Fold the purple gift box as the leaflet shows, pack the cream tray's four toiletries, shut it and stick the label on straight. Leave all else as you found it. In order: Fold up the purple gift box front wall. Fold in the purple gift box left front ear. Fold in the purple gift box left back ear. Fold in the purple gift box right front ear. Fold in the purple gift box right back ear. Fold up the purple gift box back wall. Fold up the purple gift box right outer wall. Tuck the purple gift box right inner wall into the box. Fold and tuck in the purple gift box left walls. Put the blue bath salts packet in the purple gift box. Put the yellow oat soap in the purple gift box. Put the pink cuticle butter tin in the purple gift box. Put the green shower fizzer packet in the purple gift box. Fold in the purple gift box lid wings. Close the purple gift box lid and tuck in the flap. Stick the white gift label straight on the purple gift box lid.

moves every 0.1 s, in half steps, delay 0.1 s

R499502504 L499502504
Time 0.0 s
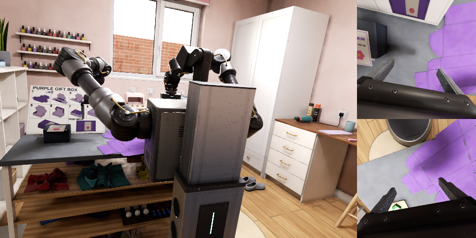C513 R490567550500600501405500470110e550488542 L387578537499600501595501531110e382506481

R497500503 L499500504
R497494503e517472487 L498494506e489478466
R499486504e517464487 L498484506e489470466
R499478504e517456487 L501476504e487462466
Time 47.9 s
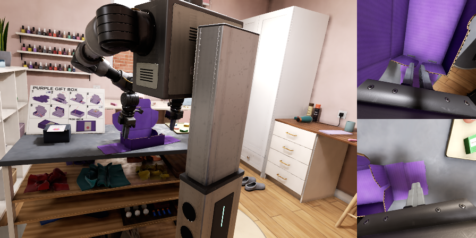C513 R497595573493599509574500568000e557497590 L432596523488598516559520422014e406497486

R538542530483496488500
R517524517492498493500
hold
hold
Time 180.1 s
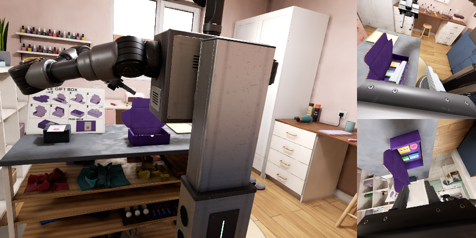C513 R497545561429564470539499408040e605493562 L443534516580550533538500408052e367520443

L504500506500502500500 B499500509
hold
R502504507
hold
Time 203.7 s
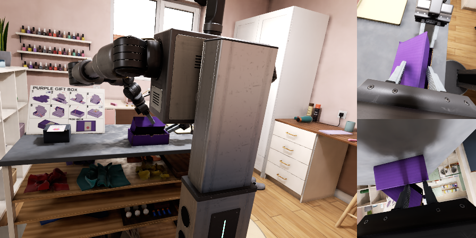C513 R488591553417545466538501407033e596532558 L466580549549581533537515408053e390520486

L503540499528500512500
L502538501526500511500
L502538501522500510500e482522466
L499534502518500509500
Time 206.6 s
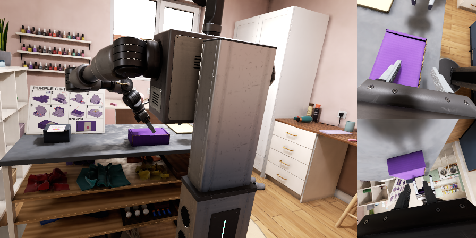C513 R502579559418547467538500407033e609521558 L467586540552582523538502407077e389522483

L399502473519498513500
L397508472519498511500
L397506472519498513500
L402506472519498513500
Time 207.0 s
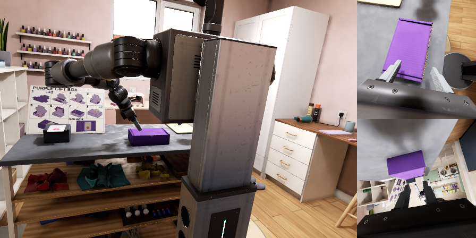C513 R502579559418547467538500407033e609521558 L444584532543582536539519410077e374518461

L400506471519498513500
L398506471519498513497
L397504472519498513500e465472377
L397504472519496513493e471466377
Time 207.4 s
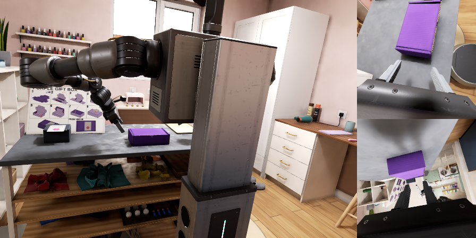C513 R502579559418547467538500407033e609520558 L425584526536581547537534413077e368517446

L397504472519496513500
L398504471519498513493
L396504470521498514500
L396504470521496514492
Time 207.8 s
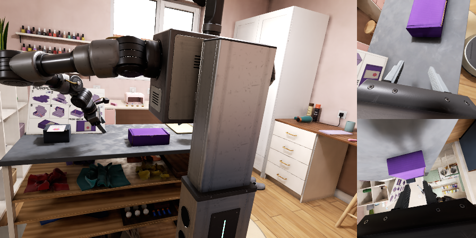C513 R502579559418547467538500407033e609521558 L403584519527576558535549420063e365513427

L398504471519496513500
L396504470519498513492
L396502470521498514500
L396502470521496514492
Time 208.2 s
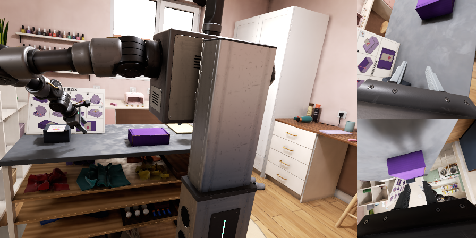C513 R502579559418547467538500407033e609521558 L381584512519569569531563429047e365510412

L396502470519496513500
L397502468519496513492
L402502470519498513500
L410504473517498512500
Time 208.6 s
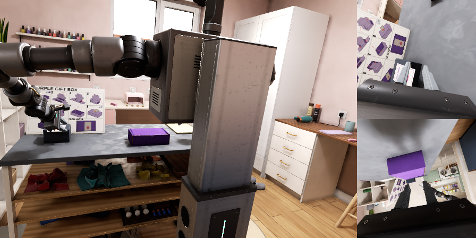C513 R502579559418547467538500407033e609521558 L360584504511560579526575439031e366508404

L442504484512498508500
L474504495
L493504502
hold
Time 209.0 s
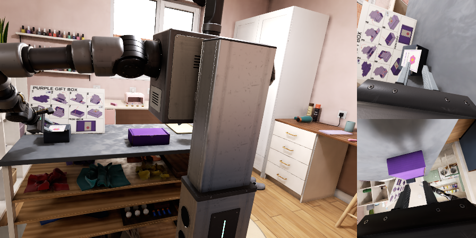C513 R502579559418547467538500407033e609521558 L347584500507553584522582446031e366508402

hold
hold
hold
L499520521
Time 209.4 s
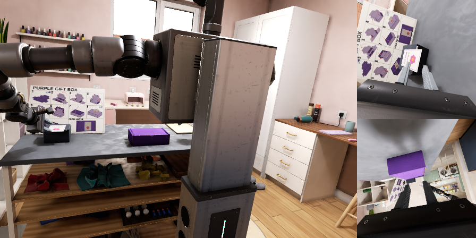C513 R502579559418547467538500407033e609521558 L346584500507553584522582446031e366508402

L501534539
L501536545499500502500
L500524542
L501512539
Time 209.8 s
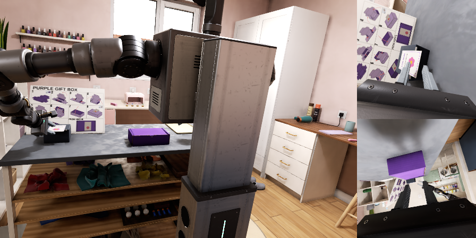C513 R502579559418547467538500407033e609521558 L347589507507554584521582446031e366513408

L503504535500500500483e497486497
L501494522
L500488511
L498488512502500501484
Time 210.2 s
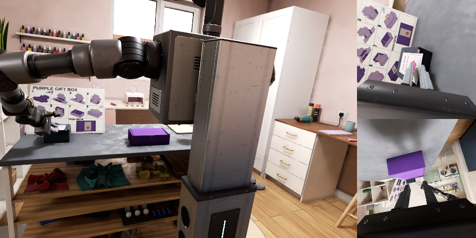C513 R502579558418547467538500407033e609521558 L347588511507554584521582446014e365514412

hold
hold
hold
L499494502
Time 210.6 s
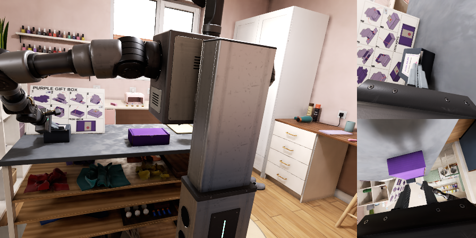C513 R502579559418547467538500407033e610521558 L347587512507553584521582447000e365514412

L499478502
L499460502
L500450500
L501444503
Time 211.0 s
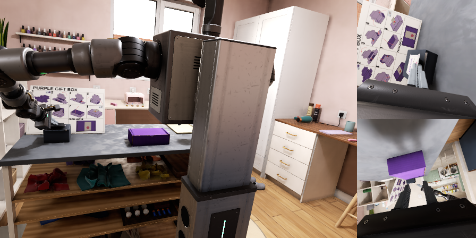C513 R502579559418547467538500407033e609521558 L347581512507553584521582447000e365511410

L499438504
L500432506
L499434504
L499450502
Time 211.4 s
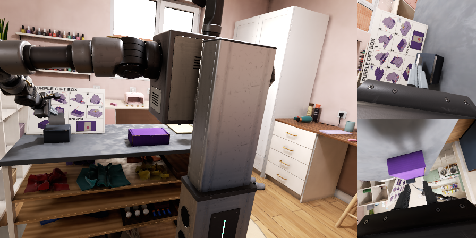C513 R502579559418547467538500407033e609521558 L347567512507553584521582447000e365506406

L499472504
L501492504
hold
hold
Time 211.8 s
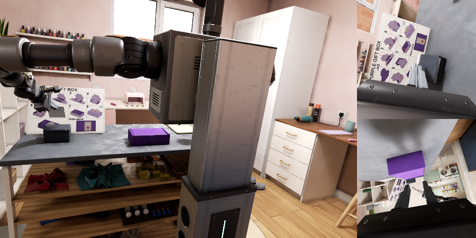C513 R502579559418547467538500407033e609521558 L348561512507553584521582447000e365503404

hold
hold
hold
hold
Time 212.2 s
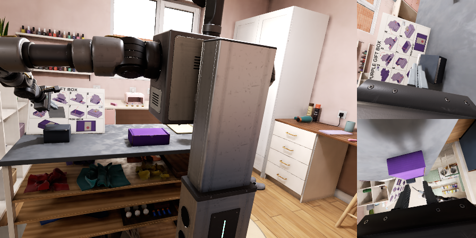C513 R502579559418547467538500407033e609521558 L347561512507553584521582447000e365503404

hold
L497502503
hold
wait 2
R484502535503500499495 L541504516498500499500
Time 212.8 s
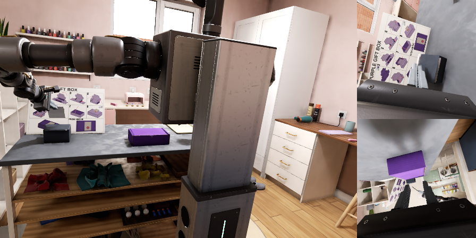C513 R502579559418547467538500407033e609521558 L347561512507553584521582447000e365503404

R467500563505500498467 L584504532494500498500
R461500575505502498500 L602506540492500497500
R465502570505502498500e472476513 L602506540494500498500
R477502547 L601504538494500498500
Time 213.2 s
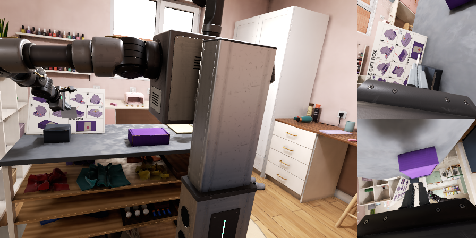C513 R496578570419549469537502407004e602520561 L364562518507556583522580444000e365504406

R490504524503500499500 L602504536494502498500
L603504538494502498500
L602502540492500497500
L601504540492500497500e498502535
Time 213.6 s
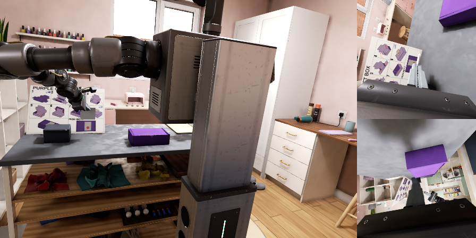C513 R493578574419550469537504407000e596518563 L386562526509559580523577441000e364507414

L601506540494500498500e501500547
L601508538494500498500
L601510538492500497500
L601510538492500497500
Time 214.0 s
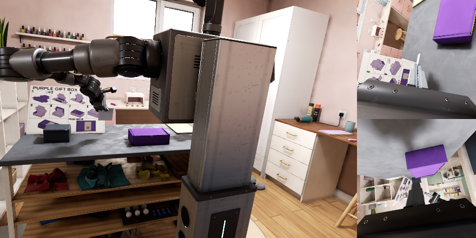C513 R493578574419550470537504407000e596518562 L410563534510563577525573437000e365512435

L603512538494500498500
L601514538494500498500e523500591
L602516540492500497500e531490604
L601514540492500497500
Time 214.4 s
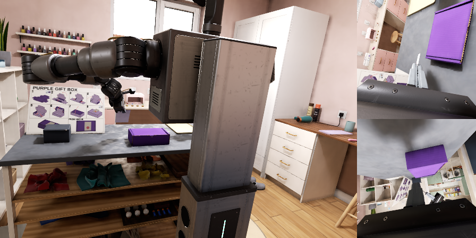C513 R493578574419550470537504407000e596518562 L429564541511566575526571434000e369515451

L601516540492500499500
L601518540494500500500
L601516540494500498500
L597516538492500497500e577474601
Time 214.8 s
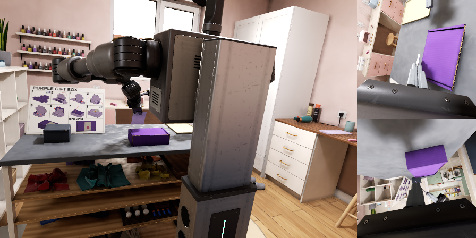C513 R493578574419550470537504407000e596518562 L451567549511569572527567431000e381515476

L587516535e576472590
L557512524496500499500
L526510511
L506506506498500499500
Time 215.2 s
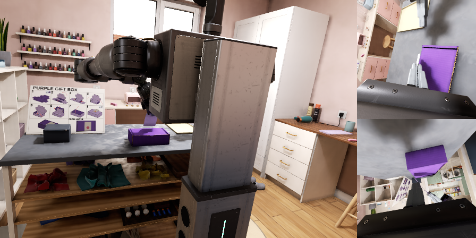C513 R494578574419550470537504407000e596518562 L466568554512571570528565429000e395514492

L501508504
hold
hold
hold
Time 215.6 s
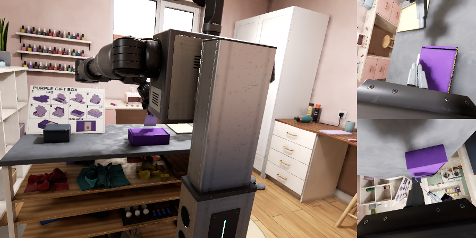C513 R493578574419550470537504407000e596518562 L467569554512571569528565429000e396514493

hold
hold
L501506504
hold
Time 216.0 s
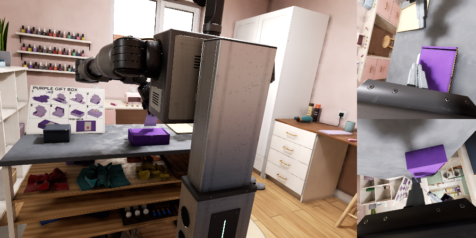C513 R493578574419550470537504407000e596518562 L467569554512571569528565429000e396514493

L502506505
hold
hold
L500520506
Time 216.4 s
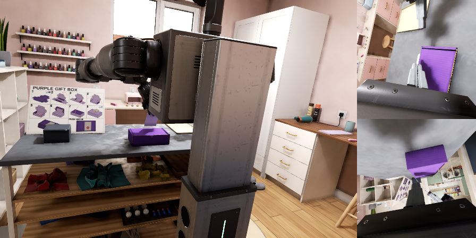C513 R493578574419550470537504407000e596518562 L467568554512571569528565429000e396514493

L501532504
L504540495
L505542485
L510548476
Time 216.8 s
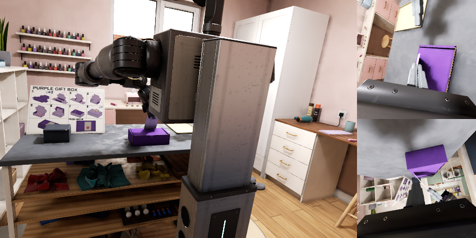C513 R493578574419550470537504407000e596518562 L468574552512571569528564429000e396518492

R494506504 L511550474
R465514492 L510554478
R430522477 L505554485
R411526471 L501552490
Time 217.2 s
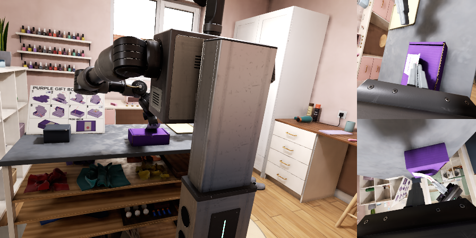C513 R489579572419550469537504407000e594519563 L470583547512571569528565429000e396526489

R410526473500502500500 L500546494
R413526471 L501530498
R418528473e456512497
R435528479 L503508503
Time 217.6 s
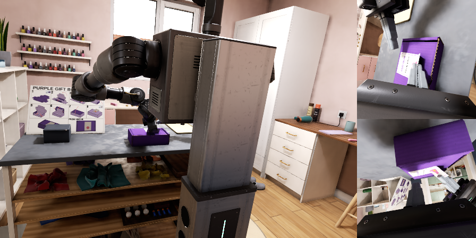C513 R469583564419550470537504407000e580525562 L470589545512571569528565429000e396532485

R457530489
R480532497
R493534502 L501508504
R500534506
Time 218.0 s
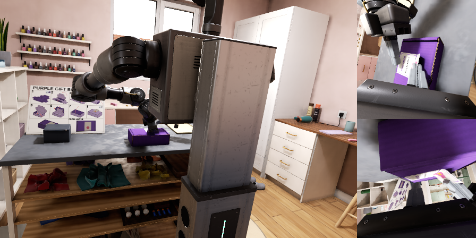C513 R462589561419550470537504407000e570529561 L470589545512571569528565429000e396532485

R501532504 L499508504499500502520
R499524504
hold
hold
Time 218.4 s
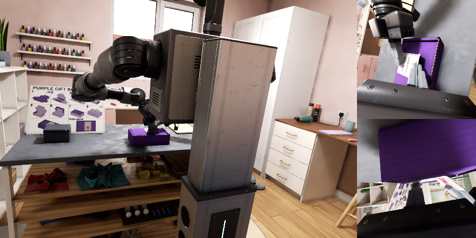C513 R462591561418548470537505407000e569531559 L470589545512571570528565429007e396533485

L499510504498500499500
L499510504
L499510502
L507506486e506488513
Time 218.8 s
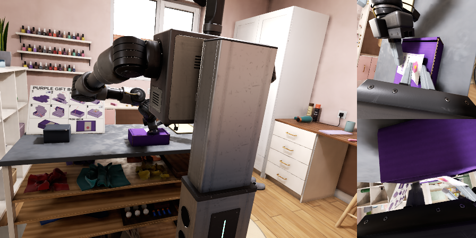C513 R462591561418548470536505407000e569532559 L470589544512571570528565429020e396533485

R502524505499500496517 L512496466497500501500
R505524498 L500472458
R508524490499500496534 L477446462e518398557
R509526486 L449436469e501352551
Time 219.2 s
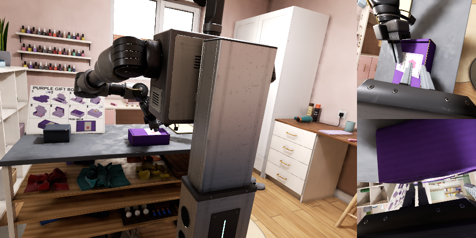C513 R462591560417548470537505407016e570532559 L472582536512571569528565429020e397529488

R511526487500500494527 L431446478e482350521
R510526484 L446474492497498501500
R507526486500500494519 L471498505
R508524488
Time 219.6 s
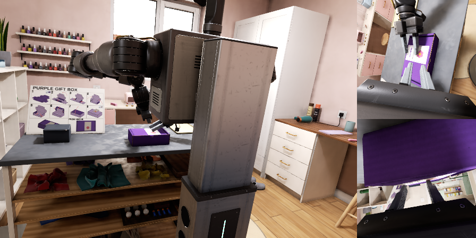C513 R463591556418548470537504407064e573533559 L463571529511571570528565430020e392508490

R511524487501500496520
R512524485
R510524484
hold
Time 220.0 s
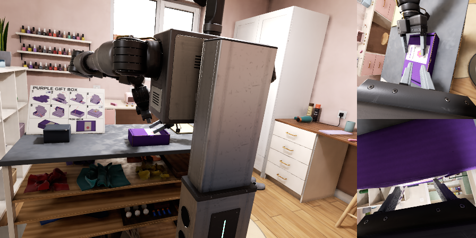C513 R465591553418548470536504407084e576533559 L463571530511571570528565429020e392507490

R504524501
hold
hold
hold
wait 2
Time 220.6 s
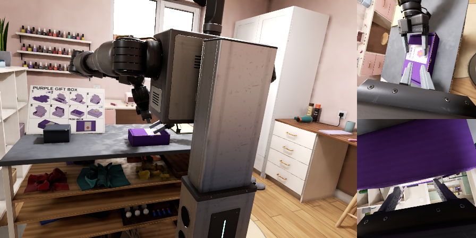C513 R465591552418548470537504407084e576534559 L463571530511571570528565429020e392507490

L493512514
L492512516
hold
hold
hold
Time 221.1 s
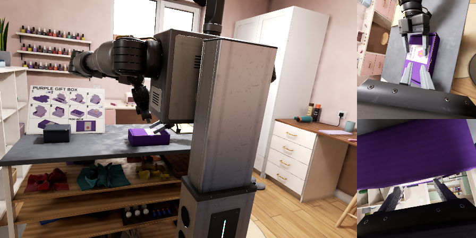C513 R465591552418548470537504407084e576533559 L463571530511571570528565429020e392508490

R502500505 L463504498498500499532
R506476506 L431494486498500499540
R519450513e549450517 L418488480499502497540
R540442518e566446517 L427488479501502498540
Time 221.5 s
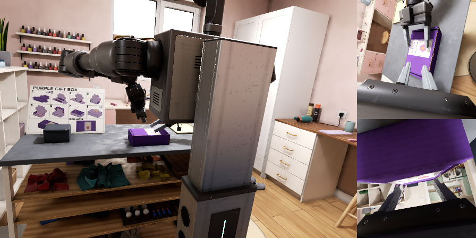C513 R467587552418549470536503407084e578532560 L454569528511571569528564429036e385508482

R559446525e581446511 L454492486500500500540
R572452531e585450506 L482500498500500500527
R572456536e585454500
R563462533e577456497
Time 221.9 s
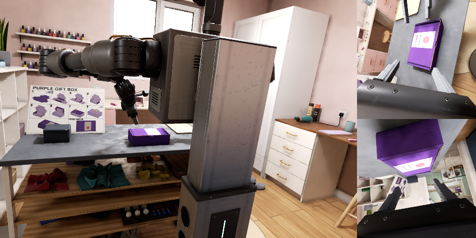C513 R482574558419550470536504407084e593520562 L447566524512571569528564429084e375509467

R536476519
R514492509
R502500505500500500500
hold
